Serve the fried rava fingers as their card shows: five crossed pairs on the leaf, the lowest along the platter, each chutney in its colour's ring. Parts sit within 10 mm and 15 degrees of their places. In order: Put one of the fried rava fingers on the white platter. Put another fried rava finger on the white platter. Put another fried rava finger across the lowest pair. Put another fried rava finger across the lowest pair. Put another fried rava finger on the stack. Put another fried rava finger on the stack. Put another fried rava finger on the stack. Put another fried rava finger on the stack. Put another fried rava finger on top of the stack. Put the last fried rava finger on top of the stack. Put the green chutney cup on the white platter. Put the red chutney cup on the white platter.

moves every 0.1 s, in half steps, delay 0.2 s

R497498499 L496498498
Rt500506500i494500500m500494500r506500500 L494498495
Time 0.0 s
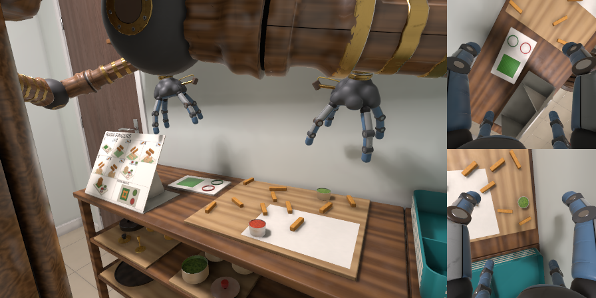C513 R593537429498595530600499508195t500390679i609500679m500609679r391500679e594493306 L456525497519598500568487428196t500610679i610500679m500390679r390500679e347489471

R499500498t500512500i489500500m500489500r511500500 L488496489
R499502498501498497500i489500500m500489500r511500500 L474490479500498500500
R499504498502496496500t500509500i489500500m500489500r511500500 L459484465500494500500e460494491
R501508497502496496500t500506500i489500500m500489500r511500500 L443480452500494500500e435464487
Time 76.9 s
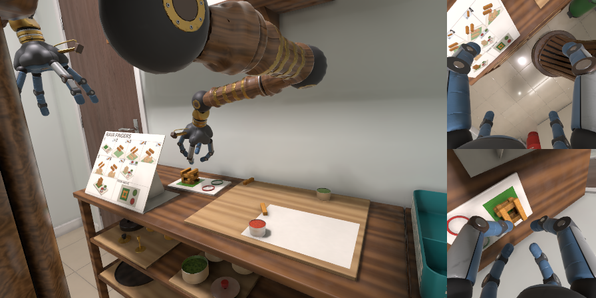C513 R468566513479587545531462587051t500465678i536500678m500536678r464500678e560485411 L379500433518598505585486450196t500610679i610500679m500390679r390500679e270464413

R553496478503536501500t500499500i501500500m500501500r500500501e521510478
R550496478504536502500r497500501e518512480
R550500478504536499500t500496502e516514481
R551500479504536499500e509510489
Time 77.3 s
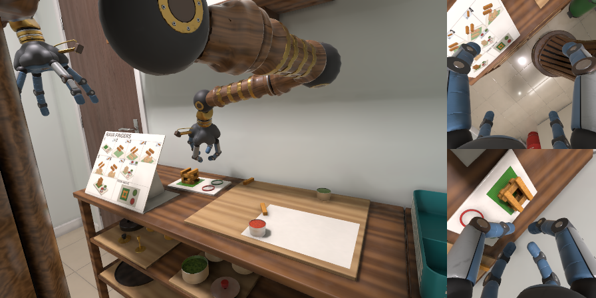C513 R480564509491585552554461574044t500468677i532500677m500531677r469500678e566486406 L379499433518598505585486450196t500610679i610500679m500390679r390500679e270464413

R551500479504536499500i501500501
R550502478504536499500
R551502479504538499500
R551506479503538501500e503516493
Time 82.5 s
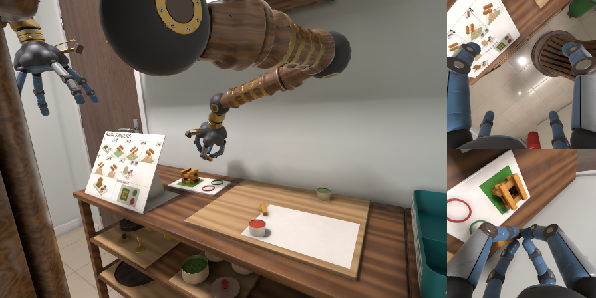C513 R476565516468580551529458586016t500480678i514500675m500516675r479501678e566479406 L379499433518598505585486450196t500610679i610500679m500390679r390500679e270464413

R455506509500462500500i503500501m500502501r503496499
R455506509500464500500t500502499i503500501m500503501r502497499
R455508509500464500500t500501499i503500501r501498499e465538527
R463508506501470502500i502500501e465536527
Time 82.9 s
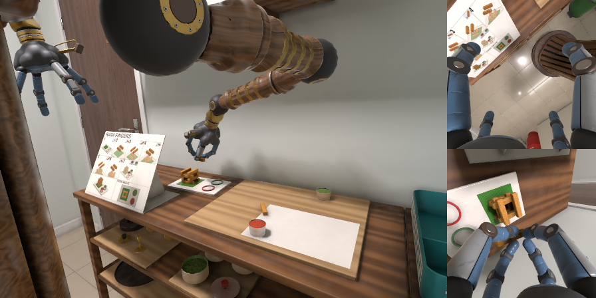C513 R466566519455580540505458590019t500479679i517500676m500517676r478501678e560484411 L379499433518598505585487450196t500610679i610500679m500390679r390500679e270464413

R471510503501476502500t500502499i501500501r503498499
R482506502500484500500t500504498i497500499m500497499r506497498
R490506500500492500500t500507497i493500497m500493497r510497496
Rt500506497m500494497
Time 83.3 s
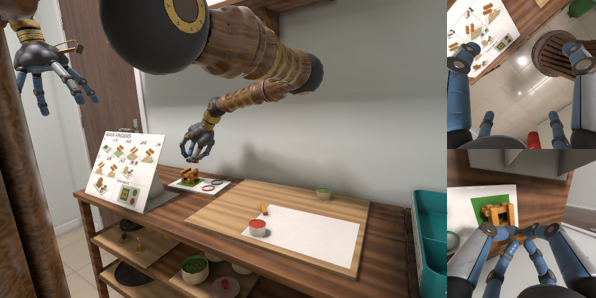C513 R458568520448580530488458590020t500479678i518500677m500519677r478501678e555490415 L379499433518598505585486450196t500610679i610500679m500390679r390500679e270464413

R501498497500498500500i497500498m500497498r507497496
Rt500503499i501500501m500502501r505496498
Rt500502499i504500502m500504502r503496499
R501502497t500501499i505500502m500504502r502496499
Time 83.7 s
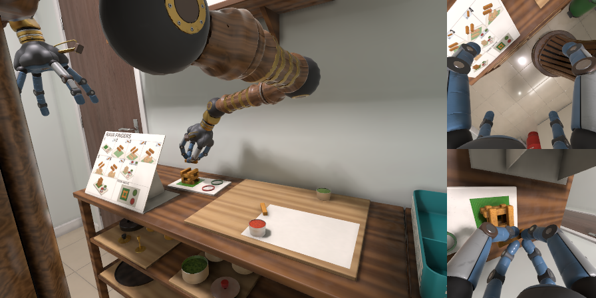C513 R458568520447580529486458590014t500480678i513500674m500514674r480502678e554491415 L379499433518598505585486450196t500610679i610500679m500390679r390500679e270464413

R501514497t500501499i504500502m500504502r501496499
R503528498t500501500i503500502m500503502
R503526498t500503499i501500500m500501500r503497498
R502518496t500503499i499500499m500499499r504498498
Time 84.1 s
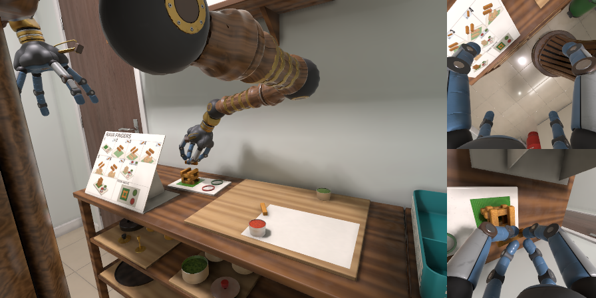C513 R458572520448580529486458590020t500479678i518500677m500519677r478501678e554494415 L379499433518598505585486450196t500610679i610500679m500390679r390500679e270464413

R499510496t500501499i499500499m500499499r501500499
R501504497t500499499i501500500m500501500r499500500
Rt500498499
Rt500498500i503500500m500503500r498500500
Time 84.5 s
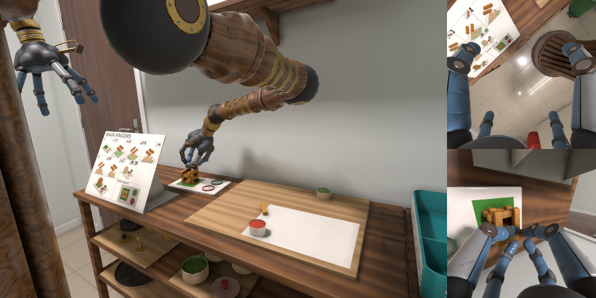C513 R458575520447580529486458590020t500479678i517500676m500518676r477501678e553496415 L379499433518598505585486450196t500610679i610500679m500390679r390500679e270464413

Rt500497500i503500500m500503500r497500500
R502496496t500497500i504500500m500504500
R502482496t500492500i510500501m500510501r491499500e501486502
R502466496t500487501i516500502m500516502r487499501
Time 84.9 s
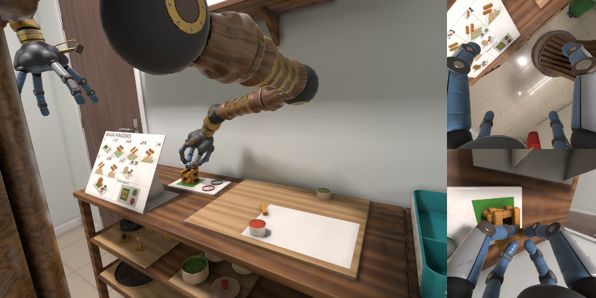C513 R458575520448580529486458590026t500475678i521500676m500521676r475501678e553496415 L379499433518598505585486450196t500610679i610500679m500390679r390500679e270464413

R505458494t500483501i520500502m500520502r482499501
R509464489502502499500t500482501i522500502m500521502r481500501
R518490480501504497500t500482500i521500501m500521501r480500500
R526516470498504497500t500482500i520500501m500520501r481500500e519496485
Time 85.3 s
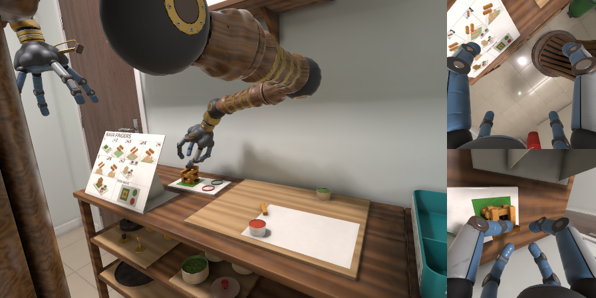C513 R459568519448580530486457589063t500458679i540500679m500541678r458500679e556490414 L379499433518598505585486450196t500610679i610500679m500390679r390500679e270464413

R538512459498506497500t500482500i520500500m500520500r481500500e529486478
R545494452498508497500t500482500i519500500m500519500r481500500
R547486448497508495500t500487500i515500500m500514500
R547486448497508495500
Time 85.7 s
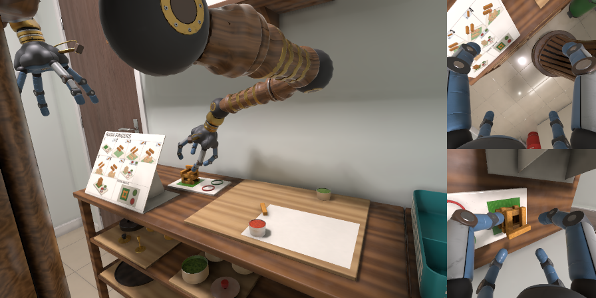C513 R467569511452582532490459591109t500435679i564500679m500564679r436500679e563486408 L379499433518598505585486450196t500610679i610500679m500390679r390500679e270464413

R547488448497508492500e533466467
R547492448497508492500e528460471
R545492449495510493500
R546492451495512493500
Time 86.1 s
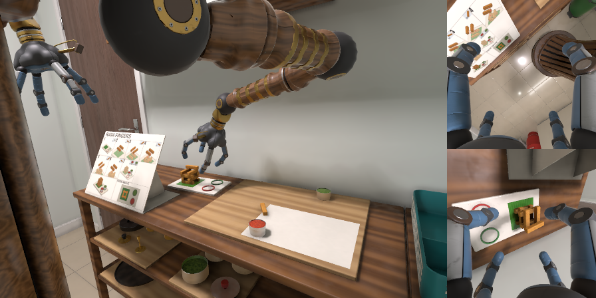C513 R477567500458585533494461592124t500428679i572500679m500572679r428500679e571478400 L379499433518598505585486450196t500610679i610500679m500390679r390500679e270464413

R547494448494512492500
R547496448494512492500e522466468
R545496449495514489500
R545498449495516489500
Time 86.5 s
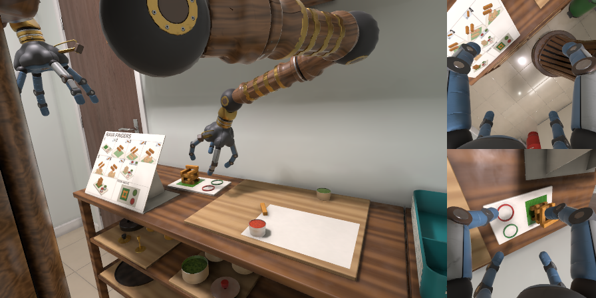C513 R488566490467588534501464593124t500428679i572500679m500572679r428500679e578470392 L380499433518598505585486450196t500610679i610500679m500390679r390500679e270465413

R545498449495516489500
R546500451494516487500e513470477
R544502451494518487500e508468483
R545502449493520486500e506466484
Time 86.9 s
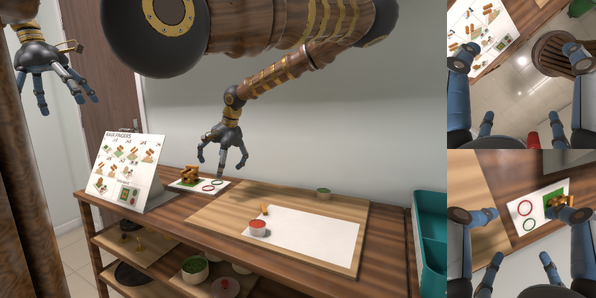C513 R498566479479591535509467594124t500428679i572500679m500572679r428500679e581463385 L380499433518598505585486450196t500610679i610500679m500390679r390500679e270464413

R544504448493522486500e500476490
R544504451493522483500e502478492
R544506451493522483500e498480497
R544508451491524484500e496480501
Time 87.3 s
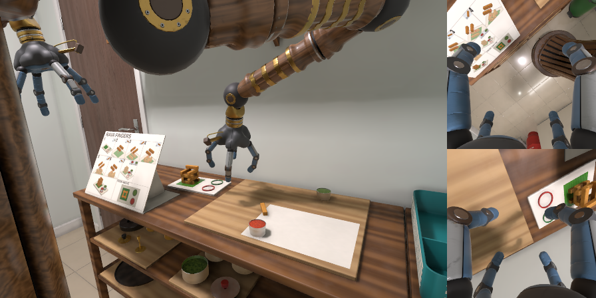C513 R509567468494594533521469593124t500428679i572500679m500572679r428500679e583457381 L380499433518598505585486450196t500610679i610500679m500390679r390500679e270464413

R545510452490526482500e493482507
R544510451492526481500e491488511
R544512451492528481500e489492515
R544512451491528480500e488494518
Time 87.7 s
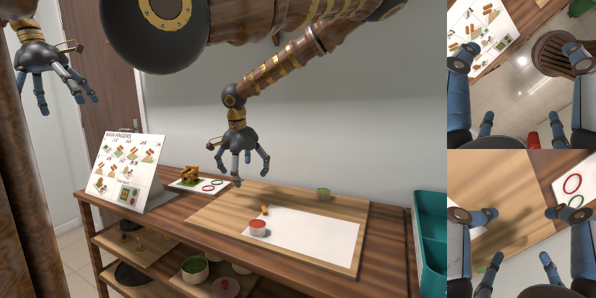C513 R519569457512596526535471589124t500428679i572500679m500572679r428500679e582453380 L380499433518598505585486450196t500610679i610500679m500390679r390500679e270464413

R544514451491528480500e486498522
R544516451491530480500e485502525
R543518453490530478500e486506529
R541520454488530479500e484512533
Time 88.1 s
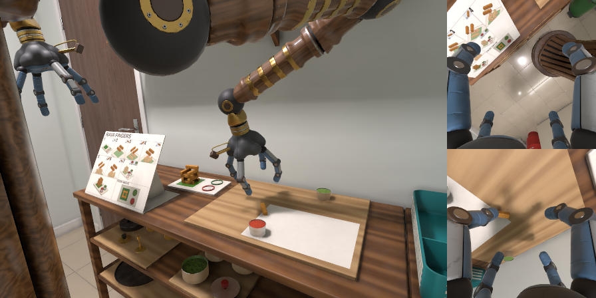C513 R530573446531594516550470581124t500428679i573500679m500572679r428500679e581452383 L380499433518598505585486450196t500610679i610500679m500390679r390500679e270464413

R535520459490526482500e490514524
R529518468493520486500e490516521
R520514476496514491500
R511508488498508494500
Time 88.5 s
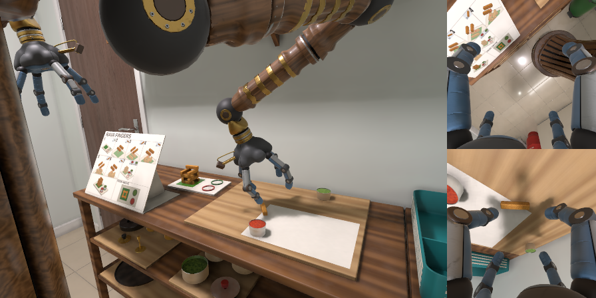C513 R538577437544590503561468573124t500428679i573500679m500572679r428500679e578455387 L380499433518598505585486450196t500610679i610500679m500390679r390500679e270464413

R504506492498504497500
hold
hold
hold
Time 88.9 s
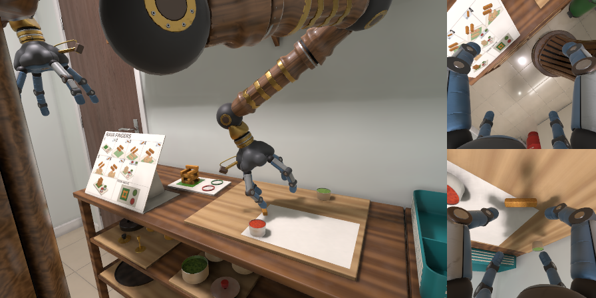C513 R540578436547588500563467570124t500428679i573500679m500572679r428500679e578456389 L380499433518598505585486450196t500610679i610500679m500390679r390500679e270464413

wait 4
R501500497e505514497
Re516538484
R501500497e523556477
Re523564474
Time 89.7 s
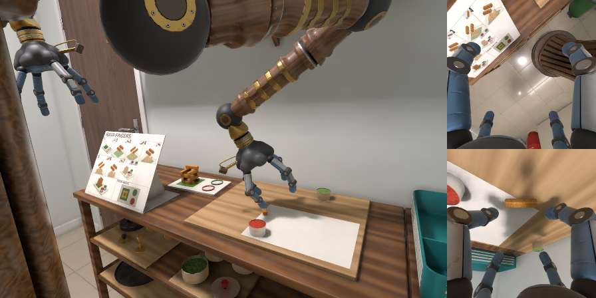C513 R539578436547588500563467571124t500428679i573500679m500572679r428500679e580460387 L379499433518598505585486450196t500610679i610500679m500390679r390500679e270464413

Re519560478
Re515564480
Re515564475
Re510562479
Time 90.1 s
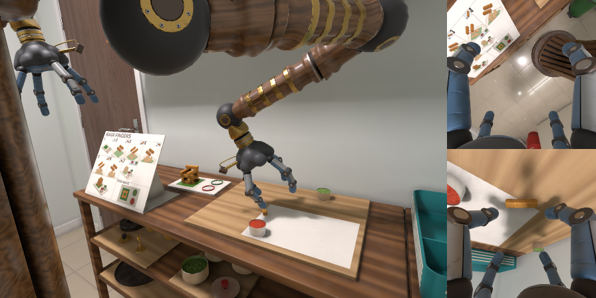C513 R539578436546589500563467571124t500428679i573500679m500572679r428500679e583470382 L380499433518598505585486450196t500610679i610500679m500390679r390500679e270464413

Re507566478
Re506568477
Re501564480
hold
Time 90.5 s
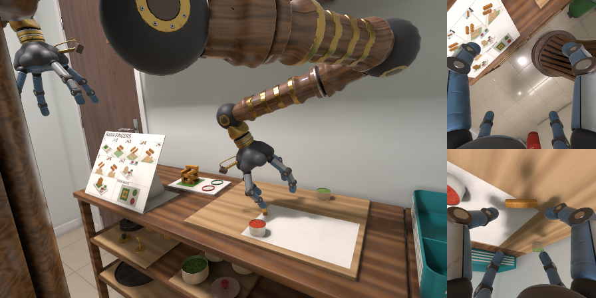C513 R539578436546589500563467571124t500428679i573500679m500572679r428500679e587487375 L380499433518598505585486450196t500610679i610500679m500390679r390500679e270464413

hold
hold
hold
hold
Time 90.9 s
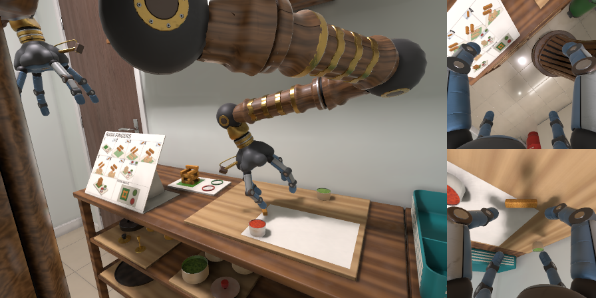C513 R540578436547588500563467571124t500428679i573500679m500572679r428500679e587491374 L380499433518598505585486450196t500610679i610500679m500390679r390500679e270464413

R502516496e497490509
R503532498t500503500i498500500m500497500r503500500e495480518
R502534499t500508500i492500500m500492500r508500500e494490516
R501530497500498500500t500512500i488500500m500488500r512500500
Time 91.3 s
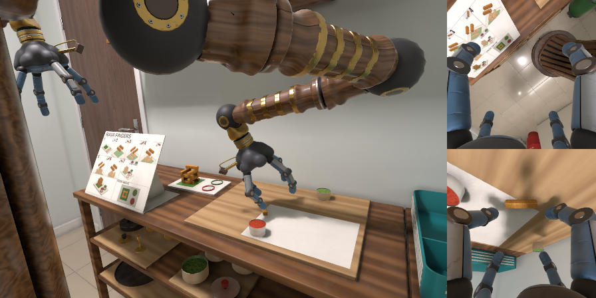C513 R540581435547588500563467570124t500428679i573500679m500572679r428500679e586489375 L380499433518598505585487450196t500610679i610500679m500390679r390500679e270464413

R501522497t500511500i488500500m500488500r512500500
R499514498t500503499i496500499m500496499r504500499
R501506497t500507498i491500498m500491498r509500498
Rt500510498i486500497m500486497r514500497
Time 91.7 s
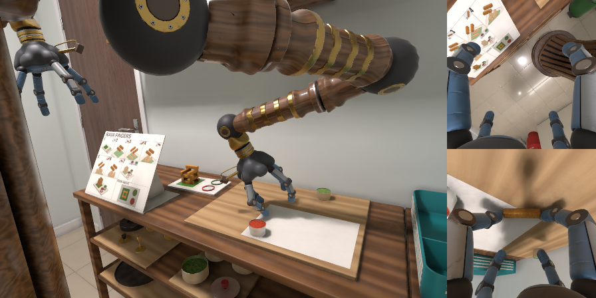C513 R540587436547588500562467571101t500440679i561500679m500560679r439500679e585491376 L380499433518598505585486450196t500610679i610500679m500390679r390500679e270464413

Rt500511498i485499497m500485497r515500497
R500496500t500511498i485497497m500488498r512500498
R496482505500498500500t500508499i490493499m500496500r504500500
R493464515500496500500t500505500i495492500m500503502r497500502
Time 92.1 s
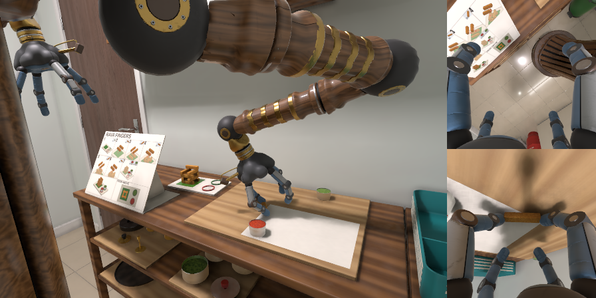C513 R540588435547588500562467571083t500444678i556504678m500547676r453500676e585491376 L380499433518598505585486450196t500610679i610500679m500390679r390500679e270464413

R484448530500492500500t500503500i497492500m500506502r494500502e493468525
R477438545500486500500t500502500i497493500m500507502r493500502e486458536
R471440564500482500500t500502500i498495500m500506501r494500501
R465448575500480500500t500502500r495500501
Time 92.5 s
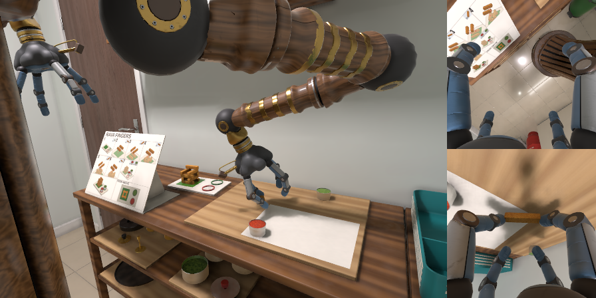C513 R538579441547588502558467574085t500444679i557503679m500548678r451500677e584484381 L380499433518598505585487450196t500610679i610500679m500390679r390500679e270464413

R461454580500478500500t500502499i498497499m500504500
R458460580502476499500t500502499r497500500e465472555
R456464577503476501500i498497499e463470555
R452468575501476502500t500501500
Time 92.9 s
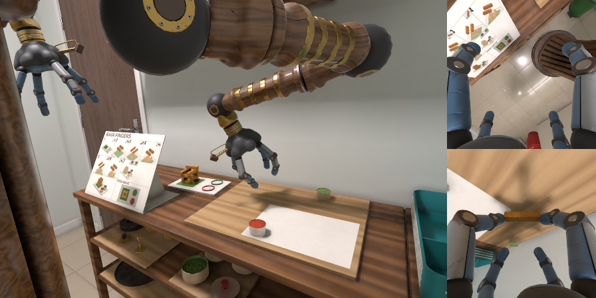C513 R529568458546588509546467583091t500443679i559502679m500554678r446500678e577478393 L380499433518598505585487450196t500610679i610500679m500390679r390500679e270464413

R451472573501476502500m500501500
R450476568503476501500
R448480565502476499500i498498500e459490546
R444484563502476499500e455492548
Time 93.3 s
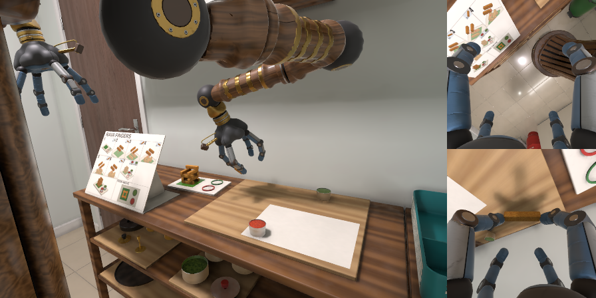C513 R518561475543588518530467590093t500442679i559501679m500555678r445500678e569475403 L379499433518598505585487450196t500610679i610500679m500390679r390500679e270464413

R437490560503476501500e455496543
R435494557501476502500e455498541
R433498554501476502500e452504540
R431496552503476501500r499500501e451506538 Le502502506
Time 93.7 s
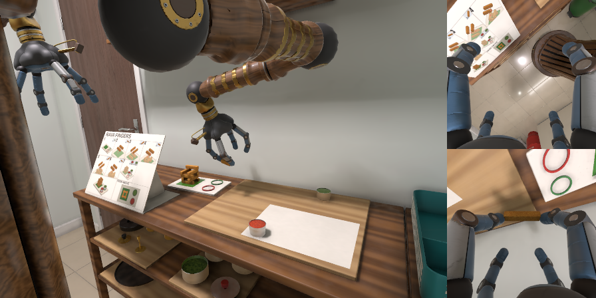C513 R505559490540588525513467594094t500442679i560501679m500556678r444500678e558473414 L379500433518598505585487450196t500610679i610500679m500390679r390500679e270464413

R429502549503476501500e451510538
R427506545501476502500e448512538
R422512542501476502500e445514536
R422512542503476501500e445514533
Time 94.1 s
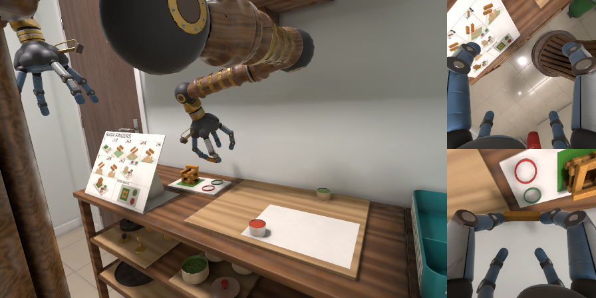C513 R489559502535588532497467594094t500442679i560501679m500556678r443500679e547474422 L379499433518598505585487450196t500610679i610500679m500390679r390500679e270464413

R419514541503476501500e442512532
R420516536501476502500
R433516529501480502500
R447516522503484501500
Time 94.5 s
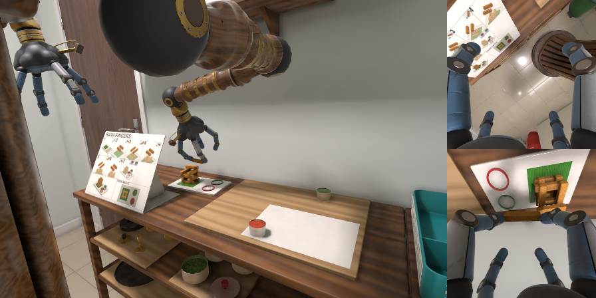C513 R471562512528588537480467592094t500442679i560501679m500556678r443500679e534477429 L379499433518598505585486450196t500610679i610500679m500390679r390500679e270465413

R466514514503488501500
R480512506e480508506
R493506500501498502500
hold
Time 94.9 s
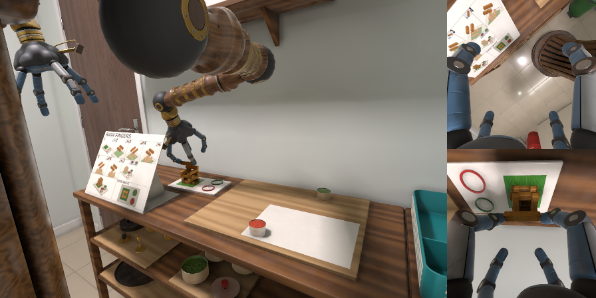C513 R460566517524588541470467590094t500442679i560501679m500556678r443500679e527480432 L379499433518598505585486450196t500610679i610500679m500390679r390500679e270464413

hold
hold
hold
hold
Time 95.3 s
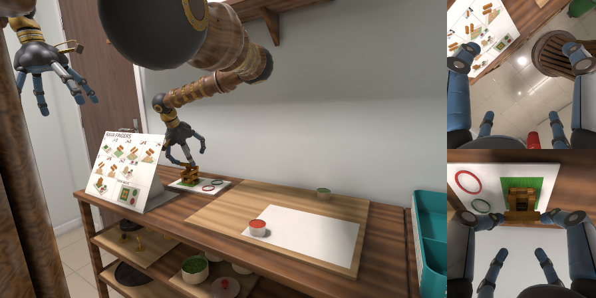C513 R459566517524588541470467589094t500442679i560501679m500556678r443500679e527480432 L379499433518598505585486450196t500610679i610500679m500390679r390500679e270464413

hold
R503496498
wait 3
R499514496
R499528496
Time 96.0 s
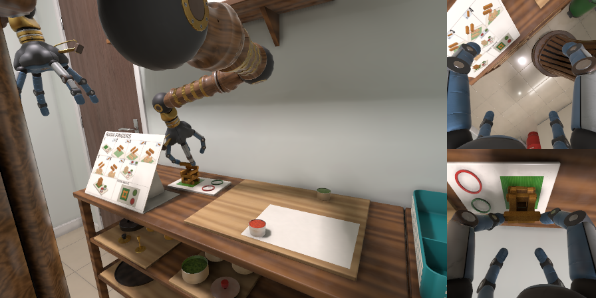C513 R459566518523588541470467589094t500442679i560501679m500556678r443500679e528479432 L379499433518598505585486450196t500610679i610500679m500390679r390500679e270464413

R499528496
R501516497i498499500
R502510496t500501500i499500500
R502506496t500499500i501500500r499500500
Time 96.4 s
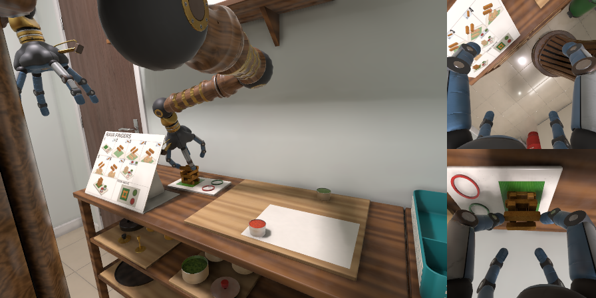C513 R459572517524588541470467589094t500442679i560501679m500556678r443500679e527483432 L379499433518598505585486450196t500610679i610500679m500390679r390500679e270464413

Rt500498500i501500500m500502500r498500500
Rt500497500i502499500m500503500r497500500
R502496499t500497500i503499500m500504500r497500500
R502492499t500494500i507499500m500507500r493500500
R501480497t500490500i511499500m500512501r489500500e498486504
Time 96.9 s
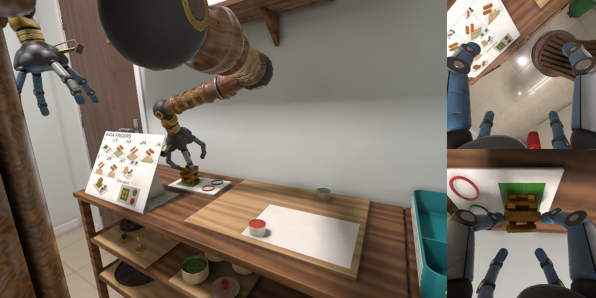C513 R459573517523588541470467589098t500440679i561502679m500557678r441500679e527484432 L379499433518598505585486450196t500610679i610500679m500390679r390500679e270464413

R502468496t500502500i496499500m500500501r501500500e499480503
R511460498501502502500t500507499i492499499m500493500r508500499e506482498
R522462497502504503500t500502500i498499500m500497500r503500500e518484495
R539490490503510505500t500503500i498500500m500497500r503500500e530502487
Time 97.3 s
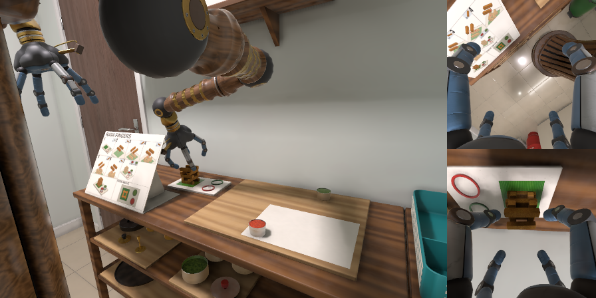C513 R459568517523588541470466589109t500435679i566500679m500564679r436500679e528480432 L379499433518598505585486450196t500610679i610500679m500390679r390500679e270464413

R557510485507514507500i498500500e546516478
R577502474512520511500m500499500e573506462
R592494461512524514500e587510450
R598484455513526515500e593506441
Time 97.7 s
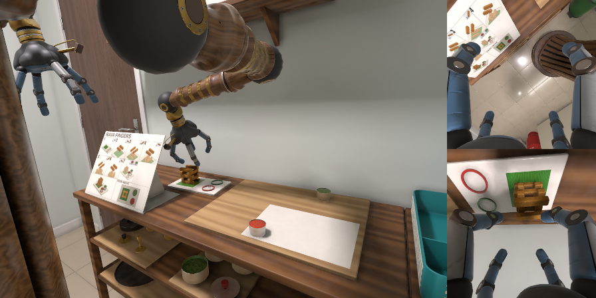C513 R469566515523587543479461590100t500440679i561500679m500560679r441500679e540480426 L379499433518598505585486450196t500610679i610500679m500390679r390500679e270464413

R595488451515528514500e587510435 Le500500500
R593492448514528513500e583518431
R592490451514526513500e578516427
R591498449512526514500e576522421
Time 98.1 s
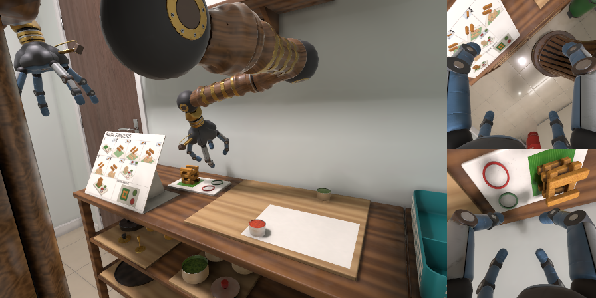C513 R488564507522585547499452588099t500441679i560500679m500559679r441500679e556482415 L380499433518598505585486450196t500610679i610500679m500390679r390500679e270465413

R591496449513526515500e570520418
R592498446515526514500e567522410
R592500446514528513500e560526410
R592502446514528513500e553528408
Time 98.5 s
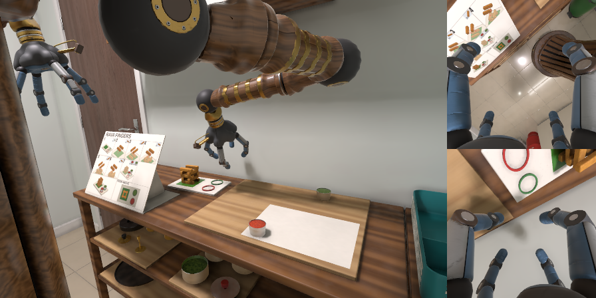C513 R510562495523582552525443578099t500441679i560500679m500559679r441500679e577487392 L379499433518598505585486450196t500610679i610500679m500390679r390500679e270464413

R590504448515526514500e548530401
R590506448515526514500e542532398
R591508445512526514500e535536396
R589510446512526514500e528536396
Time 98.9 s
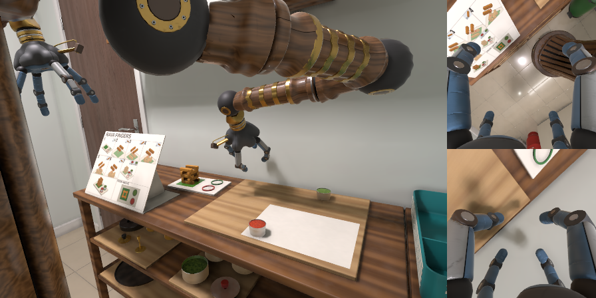C513 R530563483525579556546439564099t500441679i560500679m500559679r441500679e588493369 L380499433518598505585486450196t500610679i610500679m500390679r390500679e270464413

R590510448515528514500e521534396
R590514448515528514500e514538393
R590514448514526513500e507540393
R590516448514526513500e500538398
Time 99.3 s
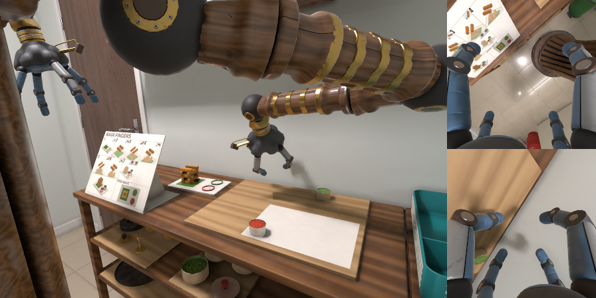C513 R550565472528576558565440547099t500441679i560500679m500559679r441500679e593501345 L380499433518598505585486450196t500610679i610500679m500390679r390500679e270464413

R591520449515526514500e494536402
R591522452515526514500e487540407
R590522455514526513500e483540415
R577522464512522511500e482534435
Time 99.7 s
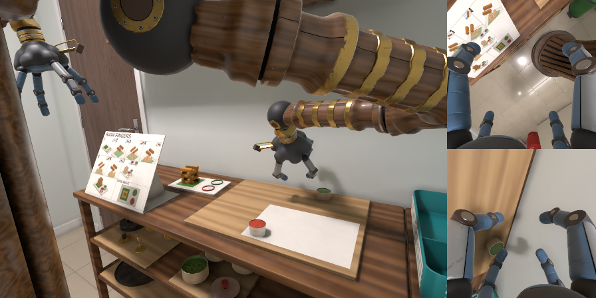C513 R571570461532573560579444526099t500441679i560500679m500559679r441500679e592509322 L380499433518598505585486450196t500610679i610500679m500390679r390500679e270464413

R561520475510518508500
R541516486506512505500
R524510493502506503500
R511504498
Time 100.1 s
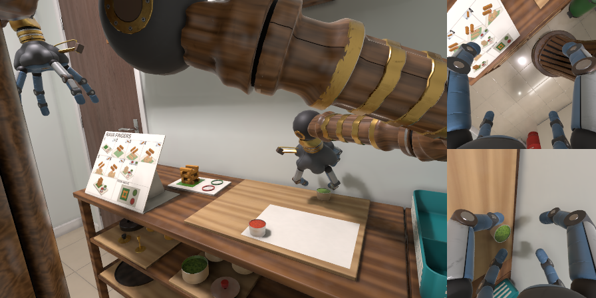C513 R587575454536571561586449509099t500441679i560500679m500559679r441500679e588516311 L380499433518598505585486450196t500610679i610500679m500390679r390500679e270464413

R502500499502502499500
hold
R498498497
hold
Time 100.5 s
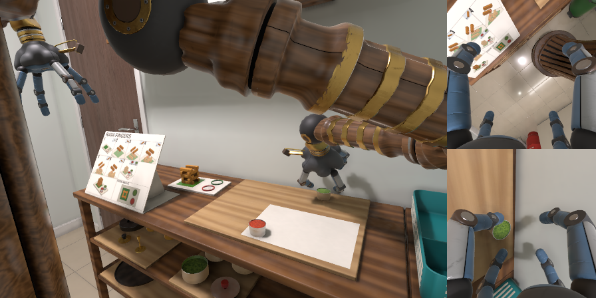C513 R589576454536571561586450506099t500441679i560500679m500559679r441500679e588517310 L380499433518598505585487450196t500610679i610500679m500390679r390500679e270464413

hold
hold
R497498499
hold
hold
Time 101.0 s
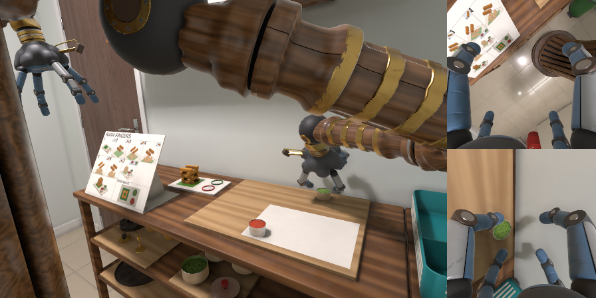C513 R589576454537570561586450506099t500441679i560500679m500559679r441500679e588517310 L380499433518598505585487450196t500610679i610500679m500390679r390500679e270464413

hold
R507516510
R514532520t500503500i497500500m500497500r503500500e500510524
R510536515498500501500t500509500i492500500m500491500r509500500
R501532504t500513500i488500500m500487500r512500500
